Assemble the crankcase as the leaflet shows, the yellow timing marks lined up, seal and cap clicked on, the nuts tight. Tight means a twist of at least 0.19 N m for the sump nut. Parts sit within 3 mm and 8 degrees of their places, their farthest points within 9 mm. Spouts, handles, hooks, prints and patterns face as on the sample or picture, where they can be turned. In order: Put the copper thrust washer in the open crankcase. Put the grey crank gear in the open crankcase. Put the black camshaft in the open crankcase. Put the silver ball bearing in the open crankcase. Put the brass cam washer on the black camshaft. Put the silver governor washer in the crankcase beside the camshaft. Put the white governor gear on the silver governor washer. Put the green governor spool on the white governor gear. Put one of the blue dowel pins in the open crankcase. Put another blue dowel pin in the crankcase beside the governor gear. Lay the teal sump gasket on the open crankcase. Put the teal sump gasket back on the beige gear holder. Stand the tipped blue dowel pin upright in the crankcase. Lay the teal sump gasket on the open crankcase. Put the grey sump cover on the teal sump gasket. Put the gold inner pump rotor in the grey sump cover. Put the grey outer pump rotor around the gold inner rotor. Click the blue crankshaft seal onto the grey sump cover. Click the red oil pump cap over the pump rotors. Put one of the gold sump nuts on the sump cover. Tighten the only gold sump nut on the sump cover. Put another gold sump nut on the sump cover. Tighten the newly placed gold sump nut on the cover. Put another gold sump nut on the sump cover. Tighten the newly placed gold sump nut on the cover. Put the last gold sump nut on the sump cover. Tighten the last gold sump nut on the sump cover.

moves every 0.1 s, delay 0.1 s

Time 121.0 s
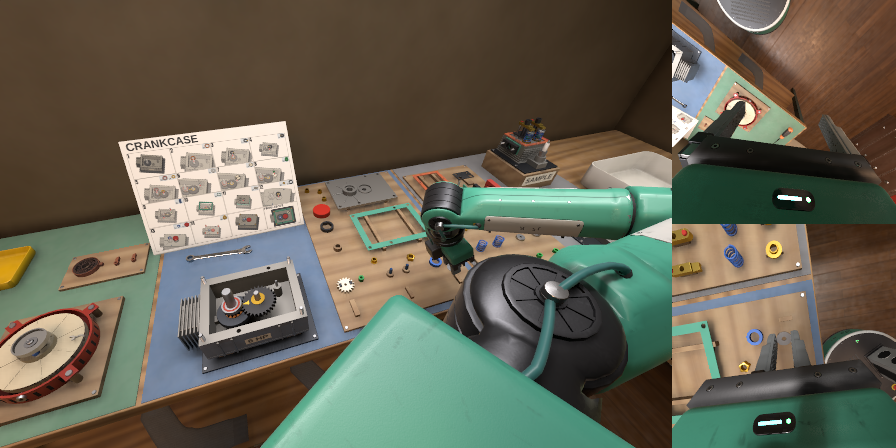C542 R567636365534593512533500406021e631565325 L372548244500600500434500425110e380510153 E451542

R446489495498486505500
R444494494497487506500
R443496492496487506500
R443497492496486506500
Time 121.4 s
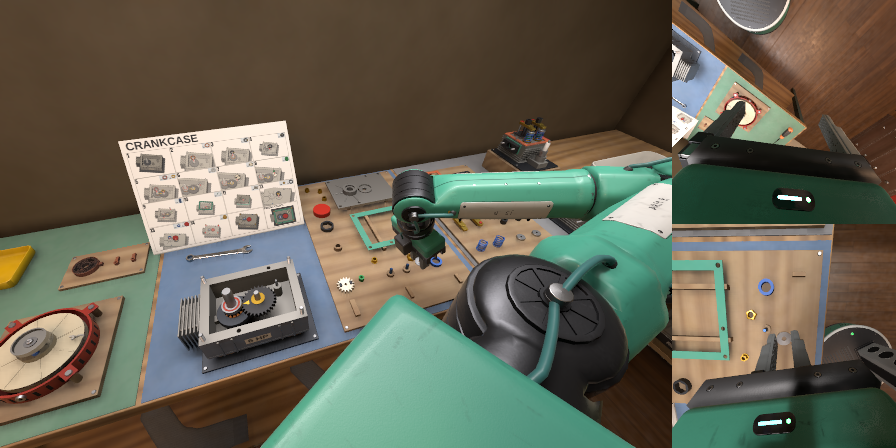C542 R545632363525596514551499414021e620565344 L372548244500600500434500425110e380510153 E451542

R443497492497486505500
R442496492496486505500
R442496492496486505500
R443497492496487505500
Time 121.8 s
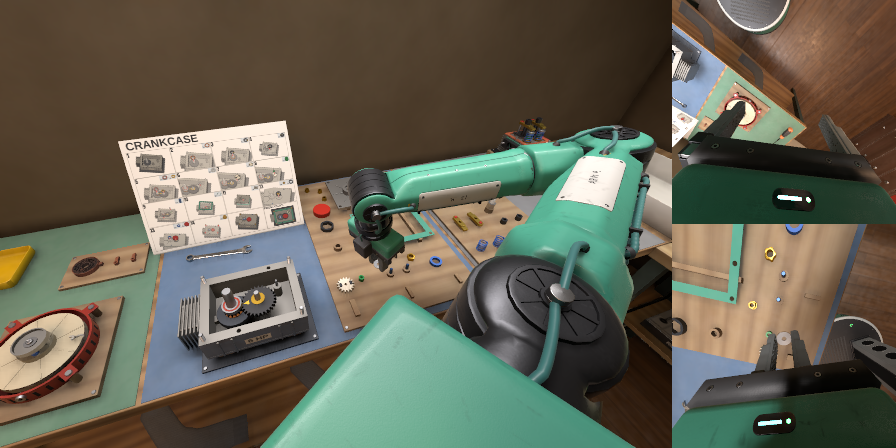C542 R520631360516598513567499426021e601563363 L372548244500600500434500425110e380510152 E451542

R444497491495487505500e449491533 Le499500501
R444497491495486505500
R445497492495486504500
R445500492495487504500
